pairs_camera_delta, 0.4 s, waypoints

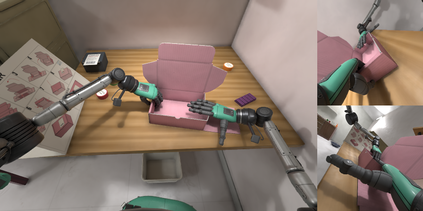R 200 76 627, -53 42 73, -78 -58 -24, 96, tips 122 13 44, 26 145 96, 4 154 102, -18 145 98, -36 127 80. L -24 -3 659, 20 50 84, -98 2 22, 5, tips 15 -37 122, 20 -57 124, 5 -59 124, -13 -60 121, -27 -62 109. Base. Head 8 45. Camera 528, -1 -64 -77

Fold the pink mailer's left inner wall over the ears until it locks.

R: position x=+1 y=+11 z=+11 rotation rx=-2.5 ry=+0.3 rz=+0.1 index index_x=+1 index_y=-2 index_z=+2 middle middle_x=+0 middle_y=+0 middle_z=+0 ring ring_x=+0 ring_y=+0 ring_z=+0 little little_x=-3 little_y=-4 little_z=+6 | L: position x=+2 y=-2 z=+1 rotation rx=-0.8 ry=+4.5 rz=-4.0 grip=-5 thumb thumb_x=+3 thumb_y=-22 thumb_z=-9 index index_x=+0 index_y=+8 index_z=-3 middle middle_x=+0 middle_y=+4 middle_z=-1 ring ring_x=+0 ring_y=+2 ring_z=-1 little little_x=+0 little_y=+2 little_z=+0 | base forward=+0 left=+0 turn_left=+0.0 | head pan=-0.1 tilt=-0.1
